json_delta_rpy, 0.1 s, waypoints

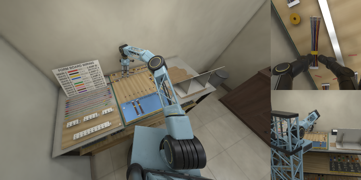R 874 431 56, 1 1 -100, -100 -9 -1, 8, tips 0 -17 176, 30 125 157, 0 15 178, -30 125 157. Base. Head 7 54. Camera 13 213 828, 59 7 -81, 12 -99 0

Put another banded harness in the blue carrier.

{"arm": {"position": {"x": 1.3, "y": 0.9, "z": -0.7}, "rotation": {"roll": 0.1, "pitch": -0.7, "yaw": 2.1}, "thumb": {"thumb_x": 0.0, "thumb_y": 0.3, "thumb_z": 0.1}, "index": {"index_x": 0.0, "index_y": 0.0, "index_z": 0.1}, "middle": {"middle_x": 0.0, "middle_y": 0.1, "middle_z": 0.0}, "ring": {"ring_x": 0.0, "ring_y": -0.3, "ring_z": 0.7}}, "base": {"forward": 0.1, "left": 0.0, "turn_left": 0.0}, "head": {"pan": -0.8, "tilt": -0.7}}
